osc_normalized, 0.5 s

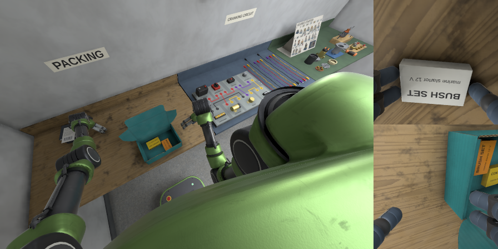R 437 -234 130, 20 43 -88, -14 90 41, 72, tips 0 -45 146, 12 44 147, -12 44 147. L 776 327 18, 8 -14 -99, 82 57 -1, 73, tips 0 45 145, 12 -47 146, -12 -44 146. Base. Camera 92 -32 829, 43 -24 -87, -48 -88 0

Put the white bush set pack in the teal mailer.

[0.000, 0.000, 0.000, 0.000, 0.000, 0.000, -0.15, 0.000, 0.000, 0.000, 0.000, 0.000, 0.000, 0.000, 0.000, 0.000, 0.000, 0.000, 0.000, 0.000, 0.000, 0.000, 0.21, 0.000, -0.061, -0.009, 0.000, 0.056, -0.012, 0.000, 0.066, -0.008, 0.000, 0.000, 0.000]
